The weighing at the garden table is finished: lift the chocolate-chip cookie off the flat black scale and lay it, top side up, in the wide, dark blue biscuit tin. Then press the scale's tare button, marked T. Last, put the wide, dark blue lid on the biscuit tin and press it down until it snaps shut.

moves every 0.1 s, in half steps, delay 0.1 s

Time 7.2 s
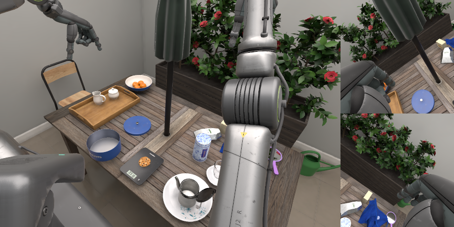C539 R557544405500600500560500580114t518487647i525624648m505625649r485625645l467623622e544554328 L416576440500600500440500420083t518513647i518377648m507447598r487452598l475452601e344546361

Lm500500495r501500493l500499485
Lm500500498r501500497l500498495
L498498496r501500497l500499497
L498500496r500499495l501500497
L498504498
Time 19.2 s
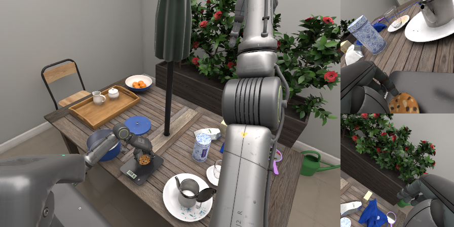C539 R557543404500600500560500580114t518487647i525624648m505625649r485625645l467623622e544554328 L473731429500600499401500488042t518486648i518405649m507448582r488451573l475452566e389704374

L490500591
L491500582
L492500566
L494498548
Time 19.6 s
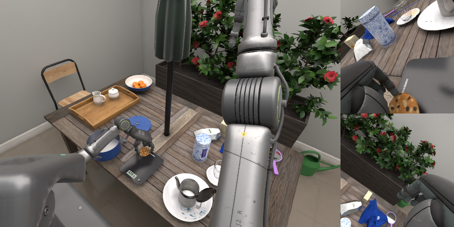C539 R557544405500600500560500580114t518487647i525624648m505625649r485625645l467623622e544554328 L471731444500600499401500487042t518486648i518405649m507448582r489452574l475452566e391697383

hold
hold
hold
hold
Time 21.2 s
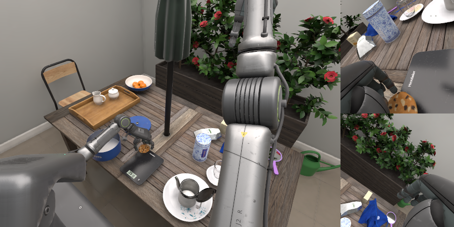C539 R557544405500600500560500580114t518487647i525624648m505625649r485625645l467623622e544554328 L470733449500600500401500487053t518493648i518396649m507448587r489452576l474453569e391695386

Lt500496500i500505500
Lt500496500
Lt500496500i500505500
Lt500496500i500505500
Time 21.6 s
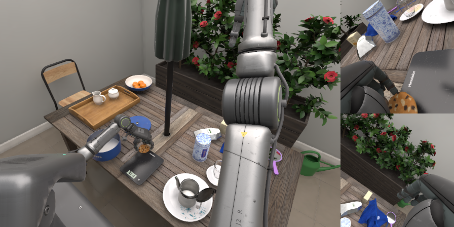C539 R557544405500600500560500580114t518487647i525624648m505625649r485625645l467623622e544554328 L470733449500600500401500487047t518489648i518401649m507448588r489453578l474454571e391695386

Lt500496500i500505500
Lt500501500i500501500
Lt500496500i501504500m500500498r499499498l501500499
L500494498m500500496r500500497l501499497
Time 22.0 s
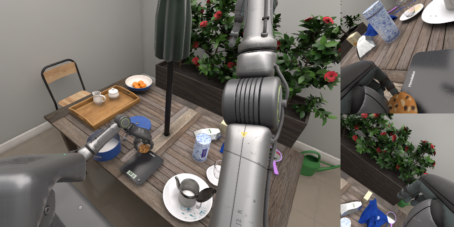C539 R557544405500600500560500580114t518487647i525624648m505625649r485625645l467623622e544554328 L470733449500600500401500487045t518489648i518403649m507448588r489453578l474454571e391695386

L500478498500496500500t500494500i501505500r500500496
L498456498500490500500m500500496r500500496l500500497
L486430499500480500500m500500496l500500497
L468412499500472500500r500499497
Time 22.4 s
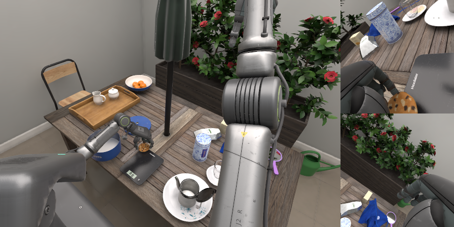C539 R557544405500600500560500580114t518487647i525624648m505625649r485625645l467623622e544554328 L470728449500600500401500483044t518488648i518404649m507448583r488452574l475453567e391695386

L436412498500468500500i500505500m500500498l500499498
L406422498500466500500
L384436498500466500500
L374448499500464500500
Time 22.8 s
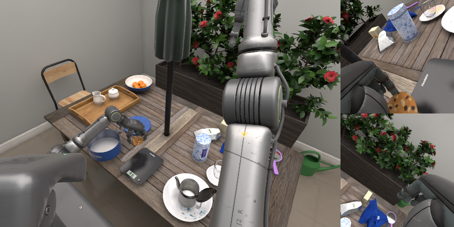C539 R557544405500600500560500580114t518487647i525624648m505625649r485625645l467623622e544554328 L458714449500600500407500464044t518488648i518404650m507448581r489451572l474452565e377688388

L372462499500464500500
L369476501500464500500
L369486501498466500500
L370492499498468500500
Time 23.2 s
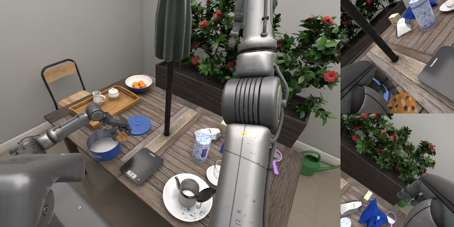C539 R557544405500600500560500580114t518487647i525624648m505625649r485625645l467623622e544554328 L435708450500600500417500445044t518488648i518404650m507448581r489451572l474452565e351672385

L380496500500470500500
L396498499500474500500
L418498499500478502500
L436498498500482502500
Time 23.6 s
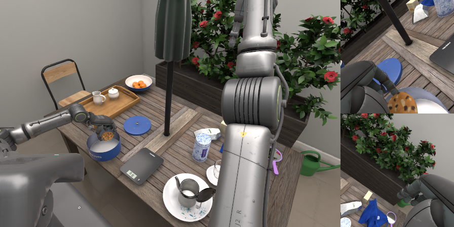C539 R557543405500600500560500580114t518487647i525624648m505625649r485625645l467623622e544554328 L415708450501600500428500431044t518488648i518404650m507448581r489451572l474452565e332653378

L462498499
hold
hold
hold
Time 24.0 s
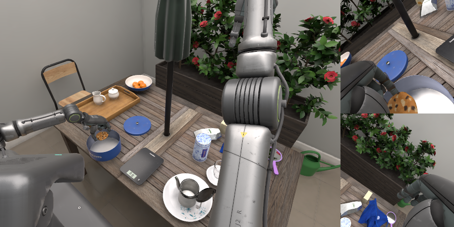C539 R557544405500600500560500580114t518487647i525624648m505625649r485625645l467623622e544554328 L408708450500600500432500426044t518488648i518404650m507448581r489451572l474452565e327644375

L500522496
L498550496
L498582496
L498594498t502495500m500499499r499499499
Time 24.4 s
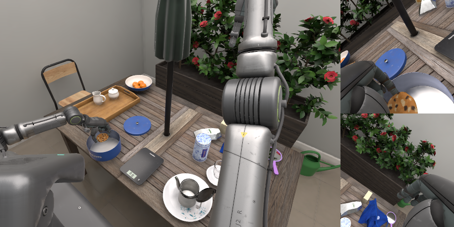C539 R557544405500600500560500580114t518487647i525624648m505625649r485625645l467623622e544554328 L408713450500600500432500426044t518488648i518404650m507448581r489451572l474452565e327649374

L500594496
L500582496
L500564496
L500546496
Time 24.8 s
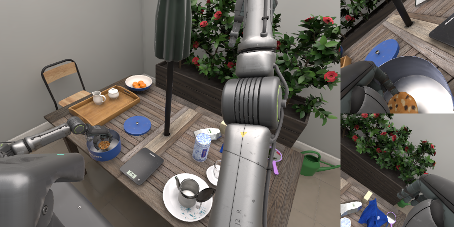C539 R557544405500600500560500580114t518487647i525624648m505625649r485625645l467623622e544554328 L408730450500600499432500426044t520488648i518404650m507447580r488451571l474452565e332666369

L500526496t499495499
hold
hold
hold
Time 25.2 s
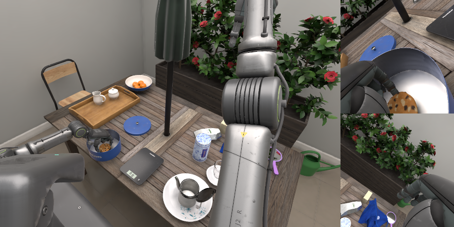C539 R557544405500600500560500580114t518487647i525624648m505625649r485625645l467623622e544554328 L408735450500600500432500426044t519488648i518404650m507447580r488451571l474452565e335671367

Lt500496500i500503499
Lt500499500i500501500
Lt500501500i500499500
hold
Lt500501500i500499500
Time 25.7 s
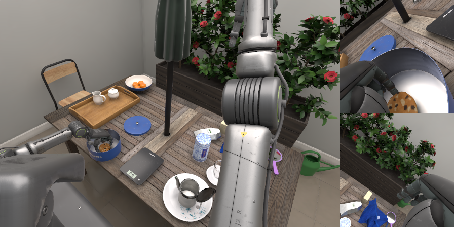C539 R557544405500600500560500580114t518487647i525624648m505625649r485625645l467623622e544554328 L408735450500600500432500426045t519488648i518403649m507447580r488451571l474452565e335671367

Lt500501500i500499500
Lt500503500i500497500
Lt500506500i500492500m500500503r500500502l500500502
Li500492500m500501505r500502504l501502503
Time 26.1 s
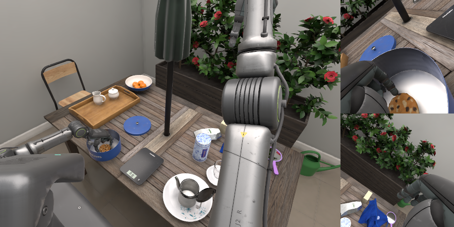C539 R557544405500600500560500580114t518487647i525624648m505625649r485625645l467623622e544554328 L408735450500600500432500426048t519490648i518402649m507447580r488451571l474452565e335671367

Lm500501506l501501504
Lt499501500m500501505r500502504l501501503
Lr500500502
L500492498m500500502r500500502l500500502
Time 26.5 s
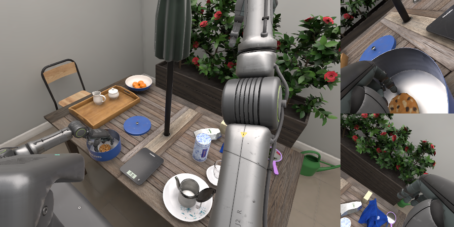C539 R557544405500600500560500580114t518487647i525624648m505625649r485625645l467623622e544554328 L408735450500600500432500426056t518495648i518394649m507448586r488453575l475453569e335671367

L500472498r500499502
L500444498
L500412498
L503390494r500500501
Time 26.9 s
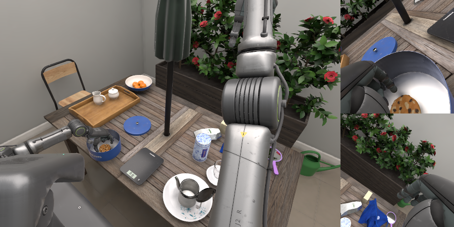C539 R557544405500600500560500580114t518487647i525624648m505625649r485625645l467623622e544554328 L408731450500600500432500426056t517495648i518394649m507448588r488452578l474453570e333668368

L517386483500504498500
L539398469502508496500
L567434450503516494500
L588470433503520494500
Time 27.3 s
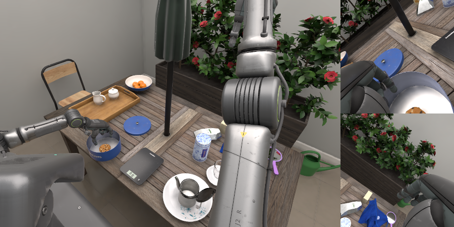C539 R557544405500600500560500580114t518487647i525624648m505625649r485625645l467623622e544554328 L410713448501600501431501428056t517495648i518394649m507448588r488452579l474453571e328651373

L599498424503524492500
L603508423505524492500
L603510423505524492500
L605510423505524492500
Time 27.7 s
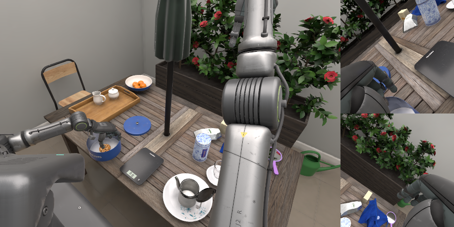C539 R557544405500600500560500580114t518487647i525624648m505625649r485625645l467623622e544554328 L427710437505600503422505437056t517495648i518394649m507448588r488452579l474453571e332660373

L605510423503524492500
L605510421503524490500
L603510423505524490500
L603512423505524492500
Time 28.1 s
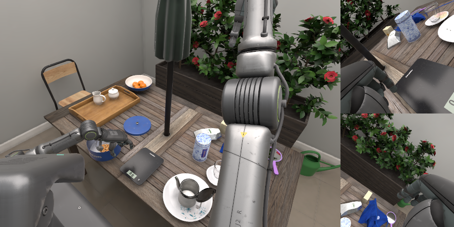C539 R557544405500600500560500580114t518487647i525624648m505625649r485625645l467623622e544554328 L446712423510599504414510450056t517495648i518394649m507448588r488452579l474453571e345681370

L603512423505526492500
L605510423503526492500
L603510423503524492500
L599514426503522492500
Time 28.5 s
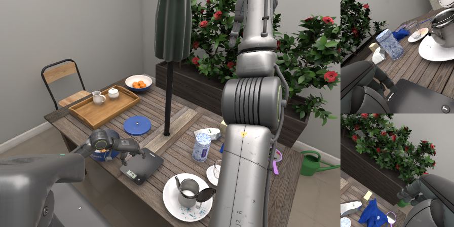C539 R557544405500600500560500580114t518487647i525624648m505625649r485625645l467623622e544554328 L464715410515599505408516464056t517495648i518394649m507448588r488452579l474453571e365702362

L580530439503518494500
L556548457502514496500
L530556475
L511554489
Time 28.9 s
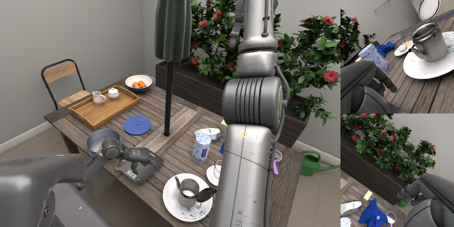C539 R557544405500600500560500580114t518487647i525624648m505625649r485625645l467623622e544554328 L479720399519598505405520475056t517495648i518394649m507448588r488452579l474453571e386715350

L500544496
L500534498
L500520498
hold
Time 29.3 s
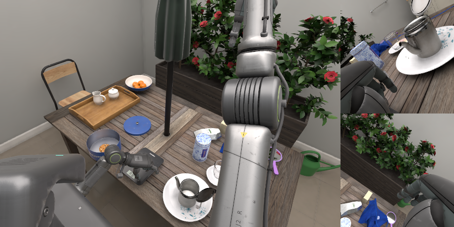C539 R557544405500600500560500580114t518487647i525624648m505625649r485625645l467623622e544554328 L481728398520598505405520476056t517495648i518394649m507448588r488452579l474453571e388718342

hold
hold
Lt501499501
L500500498t501496501i500501500
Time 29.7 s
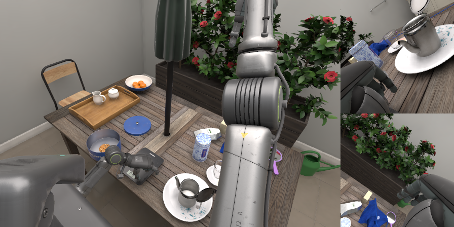C539 R557544404500600500560500580114t518487647i525624648m505625649r485625645l467623622e544554328 L481729398519598505405520476056t517495648i518394649m507448588r488452579l474453571e389718342

L500478498500496498500t501493501i500504500
L497452506500490500500t501490500i500508500
L491442537498484502500t500490500i500510500
L481448575498480504500t500491500i500511500
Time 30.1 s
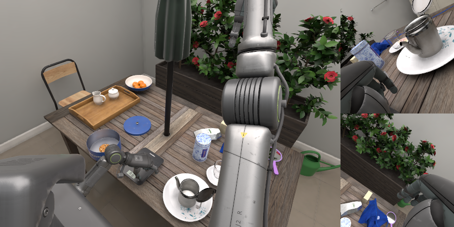C539 R557544405500600500560500580114t518487647i525624648m505625649r485625645l467623622e544554328 L481726398519598505405519474048t518489649i518398649m507448588r488452579l474453571e389717344

L473468606498478504500t500491500i500511500
L467484622497478506500t500491500i500511500
L465492627497478506500t500491500i500505500
L465494629497478506500t500497500i500505500
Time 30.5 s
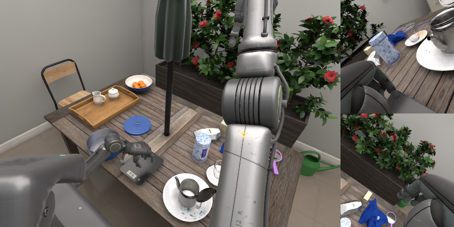C539 R557544405500600500560500580114t518487647i525624648m505625649r485625645l467623622e544554328 L476720415516599505409516462030t518478648i518412649m507448588r488452579l474453571e383710361

L465494629497478506500t500497500
L465494629497478506500t500494498i500509498m500500499r500500499
L465494629497476506500t500499500i500501500m500500501r500499500
L465494629499476506500r500499500
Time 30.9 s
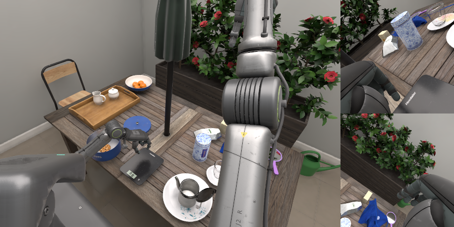C539 R557544405500600500560500580114t518487647i525624648m505625649r485625645l467623622e544554328 L470719438511599503414511450022t518472648i518417649m507449588r488452579l474453571e379699376

L467496630499478506500t500502501r500500501
L467496628499478506500
L467496628499478506500
L465494627499478506500
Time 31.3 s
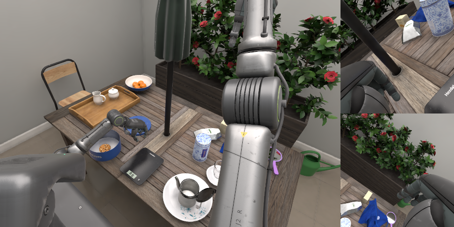C539 R557544405500600500560500580114t518487647i525624648m505625649r485625645l467623622e544554328 L464719461507600502421507439022t518472648i518416650m507449589r488452579l474453571e381691387

L465494629499478506500
L467494628499478506500
L467496628499478506500
L467498624499478506500
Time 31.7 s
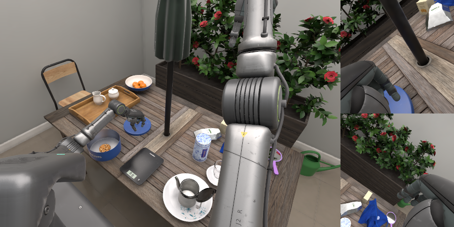C539 R557544405500600500560500580114t518487647i525624648m505625649r485625645l467623622e544554328 L457718484504600501430504429022t518472648i518416650m507449589r488452579l474453571e388681398

L471506608499482506500
L476518586499484506500
L488532551
L496542522
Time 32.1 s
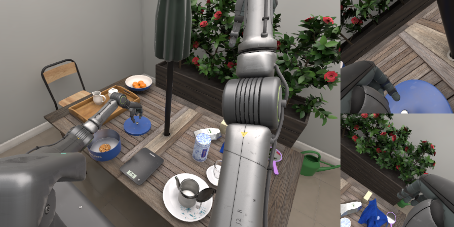C539 R557544405500600500560500580114t518487647i525624648m505625649r485625645l467623622e544554328 L451719505501600499439500421022t518472648i518416650m507449589r488452579l474453571e399671408

L500532500
L503516494
hold
hold
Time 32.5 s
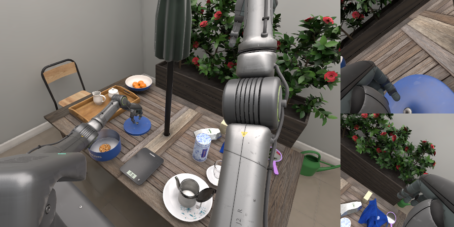C539 R557544405500600500560500580114t518487647i525624648m505625649r485625645l467623622e544554328 L451725508500600499441500420022t518472648i518416650m507449589r488452579l474453571e403670409

hold
L500498496
hold
L500506496
